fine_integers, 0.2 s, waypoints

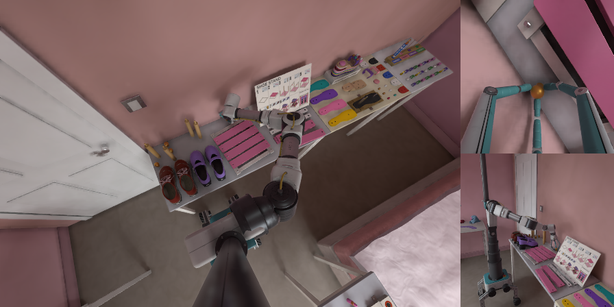R 681 -322 28, 28 0 -96, -48 86 -14, 31, tips 0 -22 199, 19 11 199, -18 10 199. Base. Camera 38 -34 1148, 32 -16 -93, -44 -90 0
68131,-32159,2817,-7465,27714,-1069,3059,0,-2166,19926,1937,1131,19907,-1829,1029,19940,0,0,0

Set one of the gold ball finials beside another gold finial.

68095,-32194,2800,-7421,27724,-1100,1076,0,-719,19503,96,108,19289,30,-5,19302,15,8,-1
